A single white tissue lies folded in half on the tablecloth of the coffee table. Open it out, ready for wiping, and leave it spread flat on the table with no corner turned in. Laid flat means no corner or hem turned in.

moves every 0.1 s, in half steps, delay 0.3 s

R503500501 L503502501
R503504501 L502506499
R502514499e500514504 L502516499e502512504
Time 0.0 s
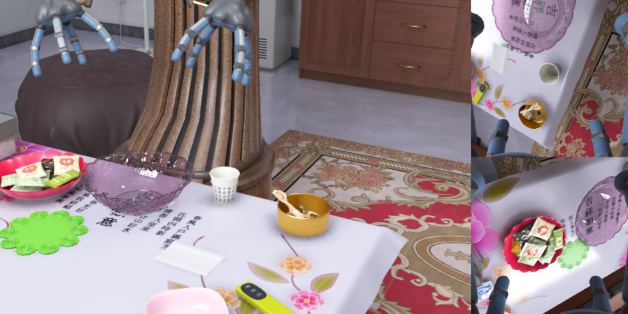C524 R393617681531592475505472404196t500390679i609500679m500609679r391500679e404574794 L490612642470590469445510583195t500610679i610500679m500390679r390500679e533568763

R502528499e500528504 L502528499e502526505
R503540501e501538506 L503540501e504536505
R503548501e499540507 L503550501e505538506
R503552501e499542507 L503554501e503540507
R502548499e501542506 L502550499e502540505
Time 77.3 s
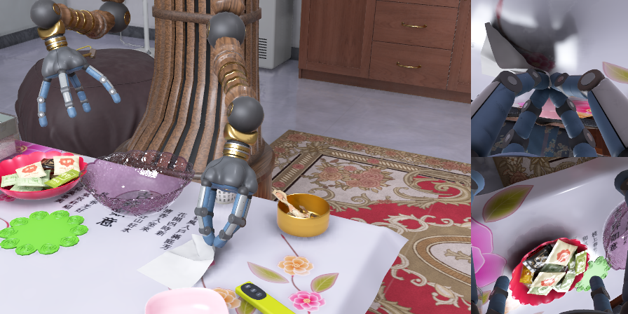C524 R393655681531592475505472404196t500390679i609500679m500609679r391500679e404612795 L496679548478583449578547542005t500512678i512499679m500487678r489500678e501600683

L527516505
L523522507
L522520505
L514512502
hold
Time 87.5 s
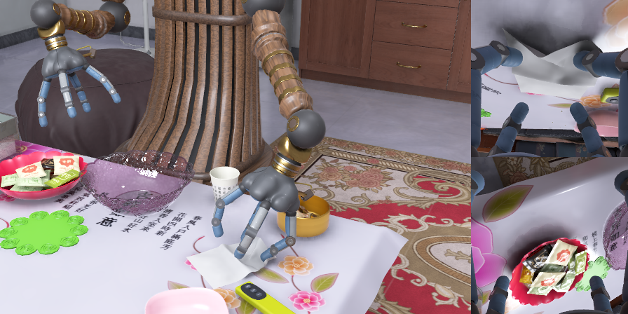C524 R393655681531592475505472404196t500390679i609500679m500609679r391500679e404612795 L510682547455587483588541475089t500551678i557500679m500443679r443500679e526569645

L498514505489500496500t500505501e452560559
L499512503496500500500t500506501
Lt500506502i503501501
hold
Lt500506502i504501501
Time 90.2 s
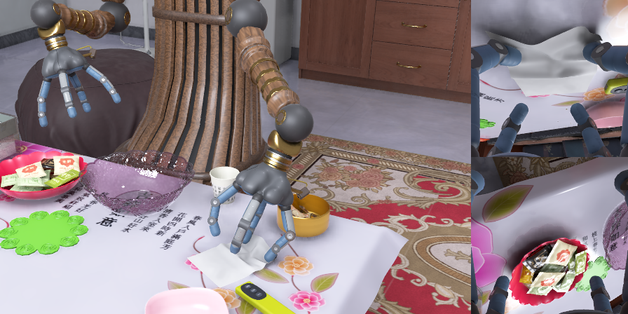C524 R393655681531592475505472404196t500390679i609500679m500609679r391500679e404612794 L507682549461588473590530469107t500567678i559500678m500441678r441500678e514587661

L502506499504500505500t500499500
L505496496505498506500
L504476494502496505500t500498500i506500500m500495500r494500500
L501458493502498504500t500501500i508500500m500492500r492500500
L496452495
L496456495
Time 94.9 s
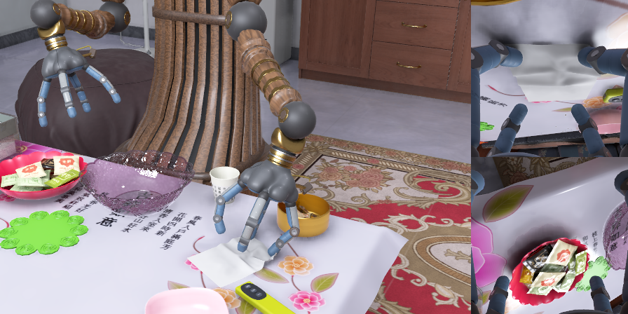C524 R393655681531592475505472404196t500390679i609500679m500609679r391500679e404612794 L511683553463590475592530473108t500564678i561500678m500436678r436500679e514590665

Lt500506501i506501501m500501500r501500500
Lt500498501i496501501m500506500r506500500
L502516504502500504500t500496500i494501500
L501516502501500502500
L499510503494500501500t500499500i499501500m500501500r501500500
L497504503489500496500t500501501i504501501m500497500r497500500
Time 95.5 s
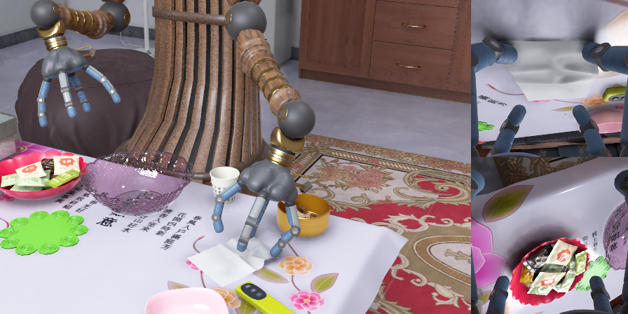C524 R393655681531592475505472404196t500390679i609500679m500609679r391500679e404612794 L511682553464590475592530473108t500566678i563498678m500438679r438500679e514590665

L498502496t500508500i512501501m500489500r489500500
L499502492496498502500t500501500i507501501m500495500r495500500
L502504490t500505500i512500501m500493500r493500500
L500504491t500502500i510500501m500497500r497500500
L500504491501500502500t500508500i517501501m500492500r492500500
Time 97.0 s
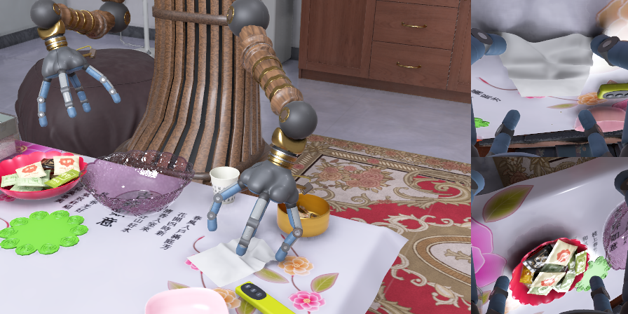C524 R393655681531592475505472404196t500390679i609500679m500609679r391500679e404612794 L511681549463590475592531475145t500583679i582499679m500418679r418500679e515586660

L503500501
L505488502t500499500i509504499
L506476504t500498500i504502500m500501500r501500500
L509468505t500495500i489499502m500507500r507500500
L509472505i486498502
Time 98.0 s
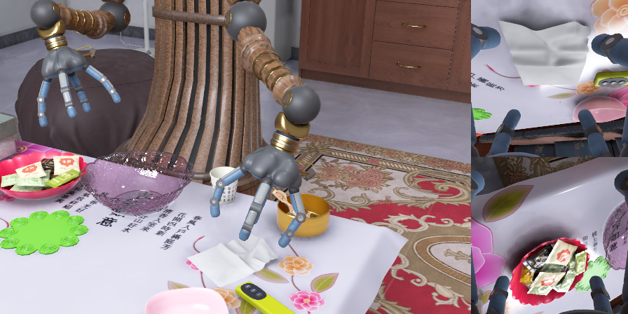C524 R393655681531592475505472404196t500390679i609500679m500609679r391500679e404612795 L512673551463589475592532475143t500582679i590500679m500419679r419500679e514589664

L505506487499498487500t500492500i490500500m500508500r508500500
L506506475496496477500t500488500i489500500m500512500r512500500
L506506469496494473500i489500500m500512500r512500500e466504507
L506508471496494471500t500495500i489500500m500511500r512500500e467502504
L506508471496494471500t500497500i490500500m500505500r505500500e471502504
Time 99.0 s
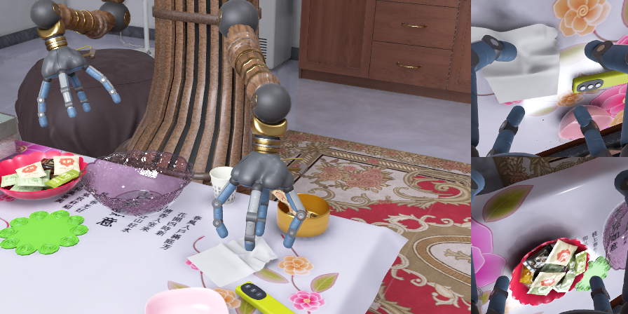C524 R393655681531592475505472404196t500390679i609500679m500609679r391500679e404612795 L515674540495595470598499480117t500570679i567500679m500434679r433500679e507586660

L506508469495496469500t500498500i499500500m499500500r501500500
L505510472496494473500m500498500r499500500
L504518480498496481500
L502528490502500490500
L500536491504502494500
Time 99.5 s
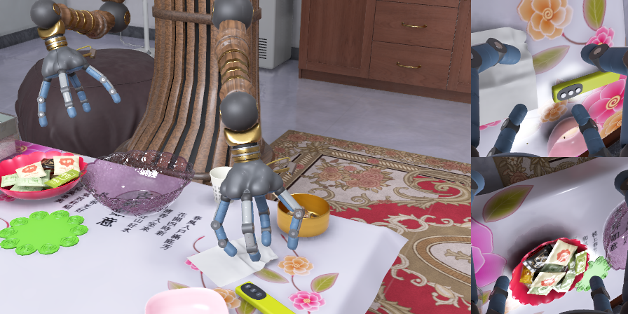C524 R393655681531592475505472404196t500390679i609500679m500609679r391500679e404612795 L518676532522591466595472485108t500565679i562500679m500438679r438500679e504579652

L500532491500504496500t500502500i503500500m500498500r497500500
L500548524506506499500
L509518500500504500500t500502500m500498500
L512506483497506499500t500504500i504500500m504490502r496500500
L511508480500510500500t500502500i503499500m505491502r498500500
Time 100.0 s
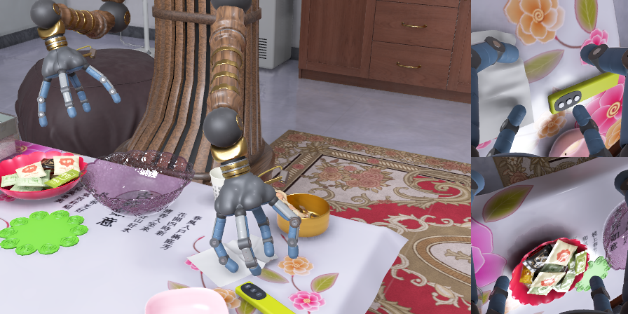C524 R393655681531592475505472404196t500390679i609500679m500609679r391500679e404612795 L518682531529589466592464484110t500566679i565500679m498436678r435500679e505569644

L508512483500510500500t500506500i507500500m503488501r493500500
L509512485499510498500t500502500i502500500m503491501r498500500
L509514487499510498500t500507500i506500500m502485501r493500500
L510514489500508500500t500502500i502500500m501489501r498500500
L510514489500508500500t500507500i507500500m500483501r493500500
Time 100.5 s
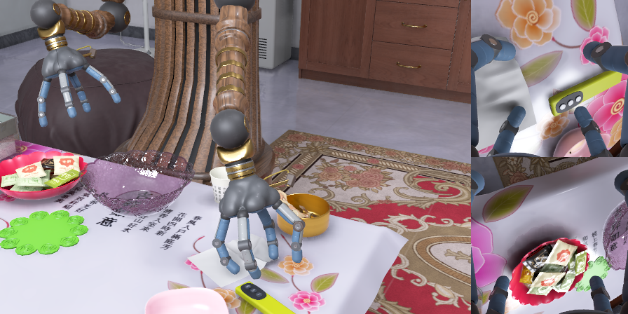C524 R393655681531592475505472404196t500390679i609500679m500609679r391500679e404612794 L519682529525590464591465477120t500571679i571500679m500432678r429500679e507566642

L508514490499508498500t500507500i508500500m500481500r492500500
L507518492496504502500m500481500
L507522497496500506500t500501500i502500500m500484500r498500500
L505520498497500503500t500504500i505500500m499479499r496500500
L504518494t500502500i502500500m500482499r498500500
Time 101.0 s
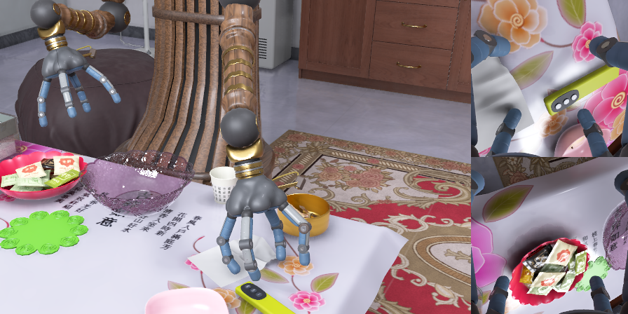C524 R393655681531592475505472404196t500390679i609500679m500609679r391500679e404612794 L521681527520590461589467470138t500580679i579500679m501423678r421500679e510568643

L501518493t500506500i508500500m501479498r494500500
L501518493t500505500i509500500m502481498r495500500
L502520495498500496500i509500500m502482498
Li507500499
Li506500499
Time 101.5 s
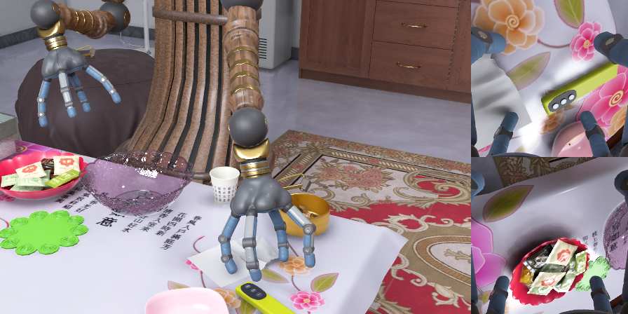C524 R393655681531592475504472404196t500390679i609500679m500609679r391500679e404612794 L522681526517590460591470470154t500585679i584500679m499412679r415500679e511567642

L502522499498500496500m503490498
Li504499499m503491498
Lm503493498
Lm504495499
Li503498500m504496499
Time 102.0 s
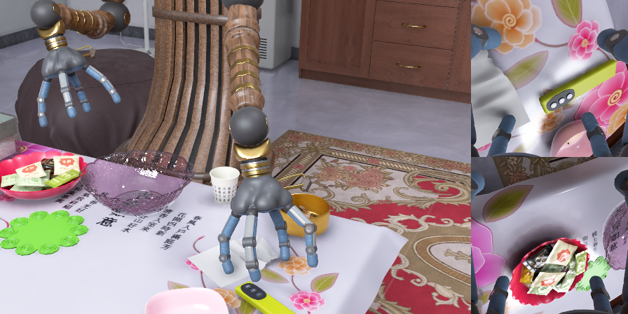C524 R393655681531592475505472404196t500390679i609500679m500609679r391500679e404612794 L522680525516590460591470470162t500588679i589501679m499406679r413500679e511568642

L501520497t500502500i506498500m504495499r497500500
L501508497498504496500m504496500
L501494497499506498500t500498500i500498500m503501501r501500500
L500482500499502498500t500499500i496500500m500505501r503500500
L497474503499496498500t500496500i491501501m499510502r506500501
L492490510499488498500i493501501m499509501r506500501
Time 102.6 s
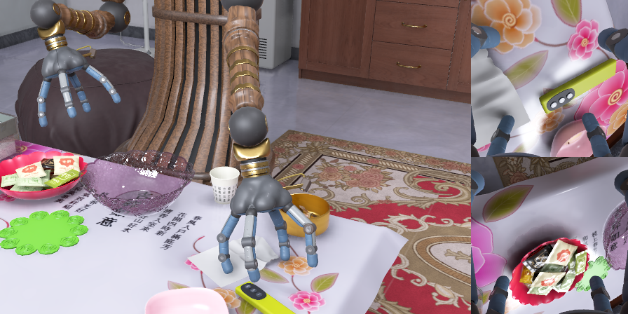C524 R393655681531592475505472404196t500390679i609500679m500609679r391500679e404612795 L522680526516590460590470468166t500589679i592500679m501404678r411500679e510572646

L491508513499482498500i496500500m499503500r504500500
L488518517500478500500t500494499i493500499m499506499r507500499
L491518513500478500500t500492500i489500500m500510500r510500500
L497518503t500492500i490500500m500511500r509500500
L504518494500502500500t500503500i498500500m500502500r502500500
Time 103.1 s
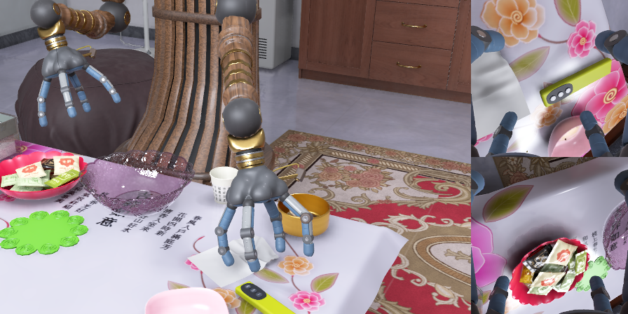C524 R393655681531592475505472404196t500390679i609500679m500609679r391500679e404612795 L520677529521590461592469477152t500585679i583500679m500413679r418500679e506578652

L507520492501508502500t500499500i494500500m500505500r506500499
L509522491500508500500t500500501i502500500m500501500r498500500
L507520490500506500500t500498500i499500500m500503500r500501500
L505520491t500501500i507500500m500496500r493500500
R502502499 L506520493500502500500t500502500i507500500m501493500r494500500
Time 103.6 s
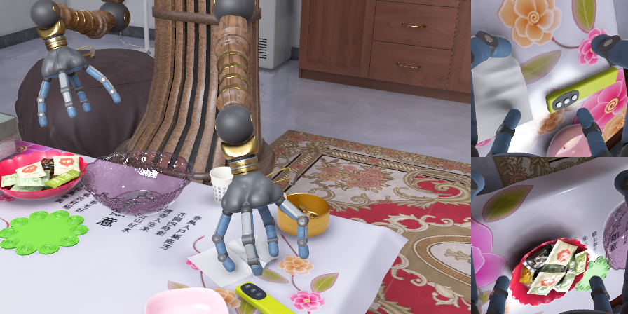C524 R393655681531592475505472404196t500390679i609500679m500609679r391500679e404612795 L520681529522590462593469481135t500579679i573500679m500424679r428500679e507574648

L507518492t500501500m500493500r496500500
L507518492497502499500t500505500i512500500m500488500r494500500
L508516490t500501500i510500501m500491501r498500500
L507516492t500506500i515500500m500485500r494500500
L507518492t500505500i517501500m500484500r494500500
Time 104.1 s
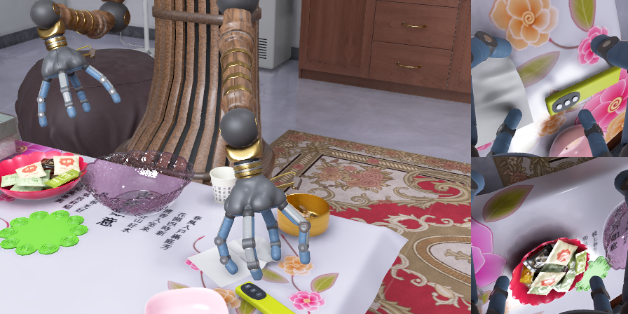C524 R393655681531591475505472404196t500390679i609500679m500609679r391500679e404612794 L521682528521590462593470478136t500579679i576500678m500424678r421500679e509569644

Li517501499m500485499
Li515500499m501486499
L501522497i513499499
hold
Li511498498m502492499
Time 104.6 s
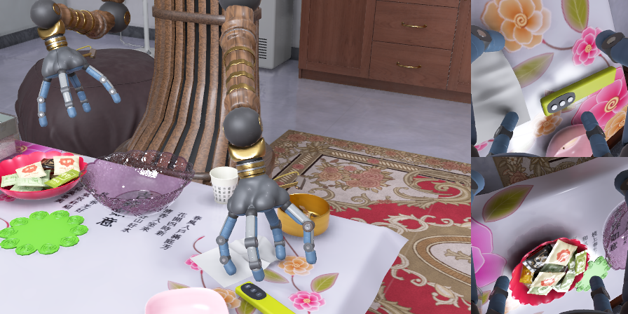C524 R393655681531592475505472404196t500390679i609500679m500609679r391500679e404612794 L522681527520590462593470478154t500586679i586501679m499413679r414500679e510567642

L502524499i510497498
Li509497498m502494499
Li507496499m503495499
L502522499t500502500i508496499m503494499r498500500
L504512498499502498500
L504498498t500500499i501497500m502499500r500500499
L501480502499498498500t500498500i494500501m501506501r504500500
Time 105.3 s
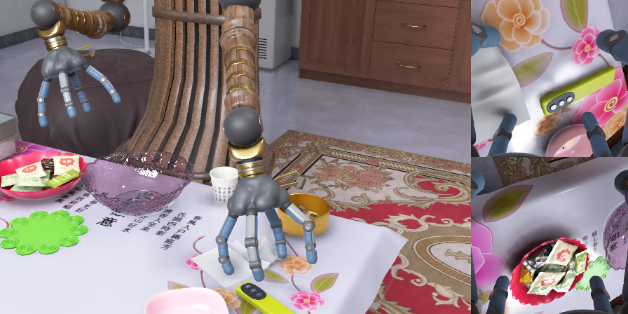C524 R393655681531592475505472404196t500390679i609500679m500609679r391500679e404612794 L522680527520590462593470478158t500587679i591501678m499409679r413500679e510568643

L496468511497494499500t500496500i489501501m499510501r506500500
L485482529499488498500i491501501m499509501r505500501
L473506547501480497500i497500500m500502500r504500500e456554562
L469518554501476497500t500494500i495500500m500505500r504500500e455544556
L472520550501476497500t500492500m500503500r504500500e463536548
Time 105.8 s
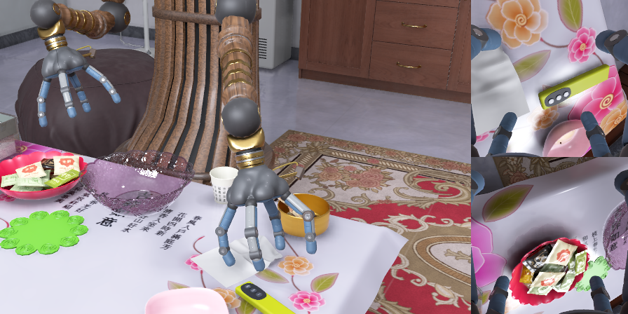C524 R393655681531592475505472404196t500390679i609500679m500609679r391500679e404612795 L521675530523590463593469481150t500584679i585500679m500415679r417500679e505580654

L487520530501484497500t500498500i496500500m500504500r504500500
L502522508t500503500m500501500r502500500
L508522498t500501500i493500500m500507500r506500500
L508522499t500501500i501500500m500500499r497500500
L506518499i502500500m500499500
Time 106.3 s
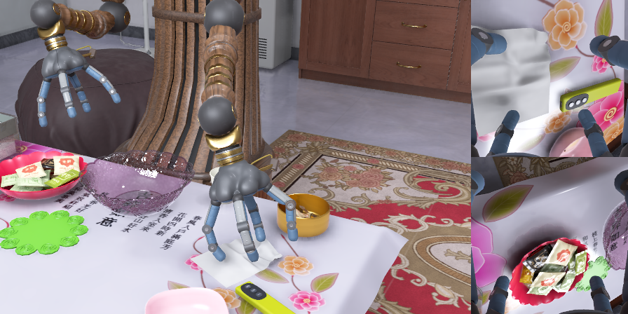C524 R393655681531592475505472404196t500390679i609500679m500609679r391500679e404612794 L516679540530590468594467497141t500580679i580500679m500419679r422500679e500586661

L506520499t500501500i504500500m500495500r494500500
L506518499t500503500i504500500m501492501r495500500
L508516498t500502500i503500500r498500500
L507516497t500505500i509500500m501486501r495500500
L507516497t500501500i505501500m500490501r499500500
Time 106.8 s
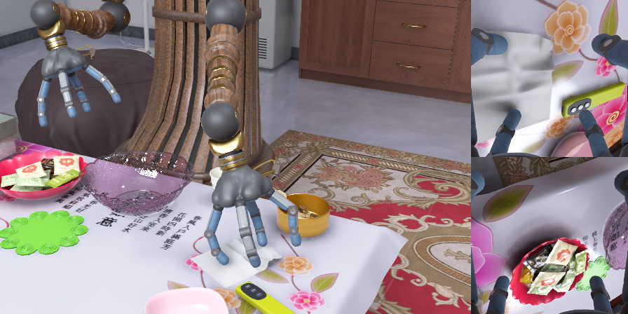C524 R393655681531591475504472404196t500390679i609500679m500609679r391500679e404612794 L516681540529590468595468496139t500582679i580500679m500422678r419500679e501584659

L508516498t500505500i510501500m499483500r494500500
L506516499t500505500i510500499m499481499r495500500
Li510500499m499481499
Li508500499m499481498
Lm499481498
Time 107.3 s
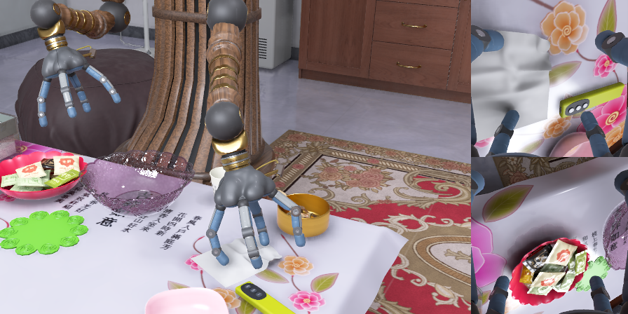C524 R393655681531592475505472404196t500390679i609500679m500609679r391500679e404612794 L518681539528591468595469496152t500588679i588501679m501417679r412500679e502584658

Li504499500m500481498
Li503499500m501482498
Li502499500m502483497
Li501498500
Li500498500
L502518504500500496500i499498500m503486497
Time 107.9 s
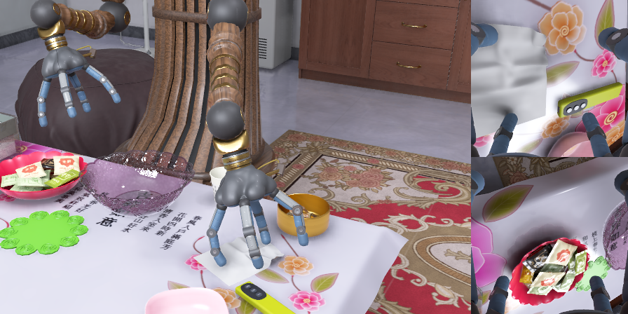C524 R393655681531592475505472404196t500390679i609500679m500609679r391500679e404612794 L518680539528591468595470496161t500590679i593501679m498409679r411500679e502584658

L502508504498500496500i498498500m504487497
L504494505497498497500
L509474505496500495500i498499500m505494499
L515454504496500495500i498500500m501505501
L524450509496500495500i498501500m499512502
L532454512496500495500m498512502
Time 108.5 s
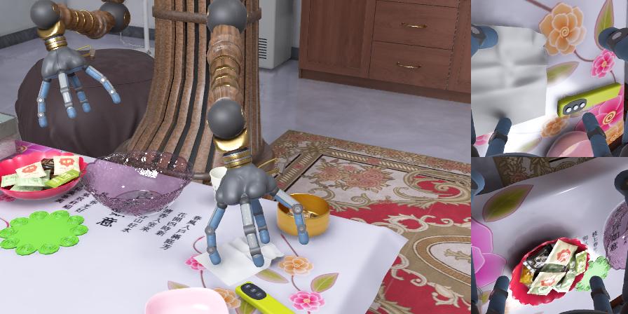C524 R393655681531592475504472404196t500390679i609500679m500609679r391500679e404612794 L519678539528590467595469497173t500590679i592499679m502397677r411500679e501587662

L537458514
L537460514497500497500
L537460514497500497500
L534462513498500496500
L523476507
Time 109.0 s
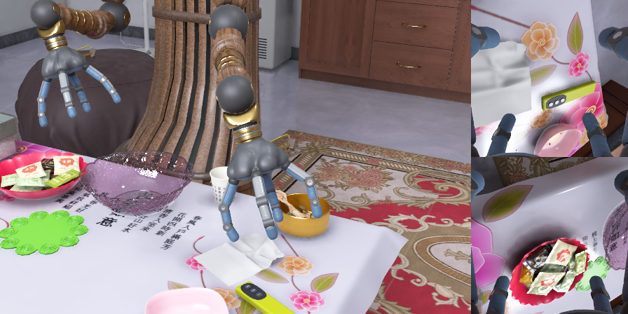C524 R393655681531592475505472404196t500390679i609500679m500609679r391500679e404612794 L527664543531588463594466498161t500590679i590500679m500409679r411500679e503594671

hold
hold
hold
L495520489497498497500i496500500m500503500r501500499
L491538480496498495500t500494500i491500500m500508500r506500500
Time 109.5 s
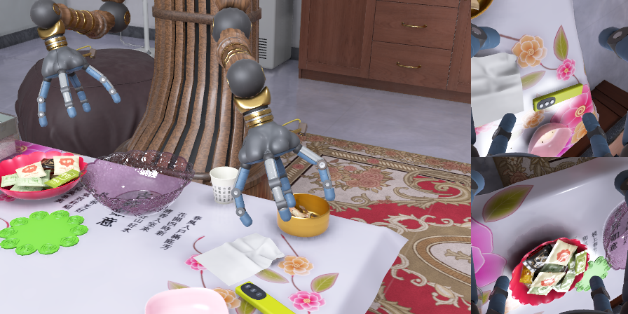C524 R393655681531592475505472404196t500390679i609500679m500609679r391500679e404612794 L531658545532587462594465498161t500590679i590500679m500410679r411500679e504595674

L487546477498500495500t500490500i487500500m500512500r511500500
L487546477498500495500t500490500i487500500m500512500r512500500
L487544477498500495500t500493500i487500500m500512500r511500500
L489546476498498495500t500495500i487500500m500512500r512500500
L488546475498498495500t500495500i488500500m500512500r512500500
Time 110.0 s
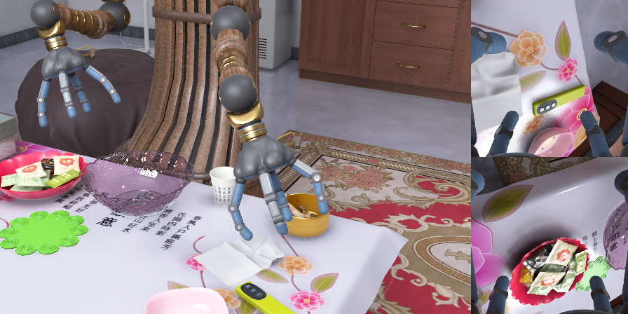C524 R393655681531592475505472404196t500390679i609500679m500609679r391500679e404612794 L529667540536585461592461500140t500581679i577500679m500421679r421500679e503592669

L487544477498500492500t500493500i489500500m500512500r512500500
L493536484502502490500t500491500i495500500m500505500r505500500
L499526489505504491500t500489500m500504500r504500500
L500522491507504490500t500499500i497500500m500504500r504500500
L500522491505504491500t500498499i496500499m500505499r506500499
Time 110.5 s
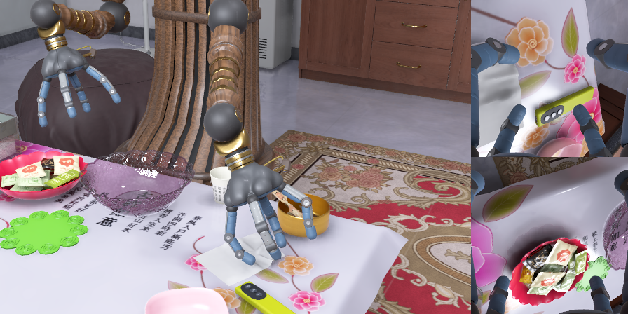C524 R393655681531592475505472404196t500390679i609500679m500609679r391500679e404612794 L526678534543581461589454501113t500570679i561500679m500438679r437500679e502583657

L503514492501506497500t500498500i503500500m500498500r498500500
L507510497498506505500t500499500i507500500m500493500r494500500
L511510499497506508500m500491501
L513510499497504508500m500490501
L511512499497504508500t500503500i504500500m501487501r496500500
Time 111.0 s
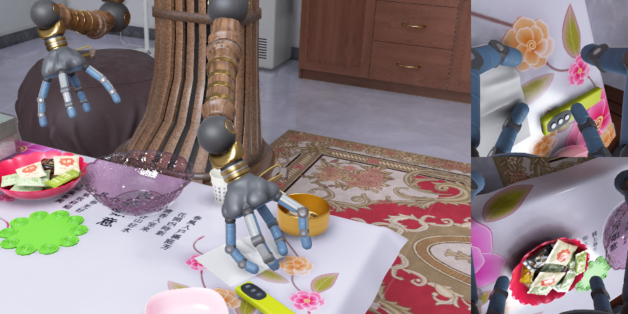C524 R393655681531592475505472404196t500390679i609500679m500609679r391500679e404612795 L526681533544581461587450495104t500564679i562500678m500441678r438500679e503578652

L510512498494504507500t500502500i502500500r497500500
L511514499494504507500t500503500i503500500m501486501r497500500
L509516500496502506500m501485501r498500500
L506516499t500503500i504500500m501482501r497500500
L504516498i503500501
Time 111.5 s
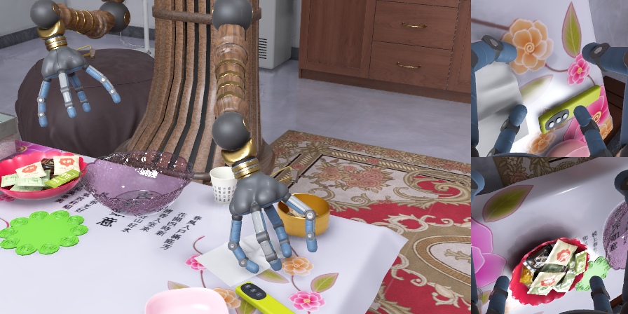C524 R393655681531591475505472404196t500390679i609500679m500609679r391500679e404612794 L528681533536582456590457493111t500567679i567500678m500437678r433500679e505584658

L503514497499502498500t500504500i508500501m501478501r495500500
L505514496t500502500i506500501m501479501r498500500
Lt500505500i510499501m502475501r495500500
L504516500i510499500m502475500
Li510499500m502475500
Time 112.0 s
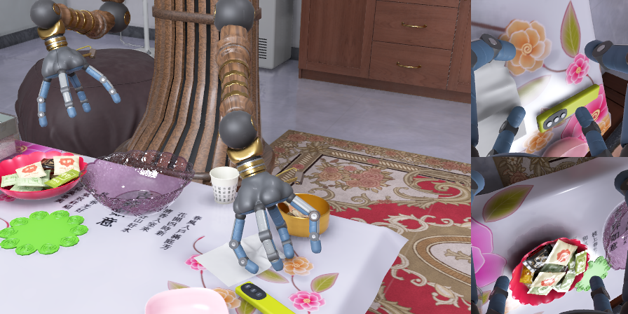C524 R393655681531591475505472404196t500390679i609500679m500609679r391500679e404612794 L529681532534583455591459493121t500572679i570500679m500431678r428500679e506584658

Li509499500m502475499
L501520502i508499500
Lm502476499
hold
Lm503477499
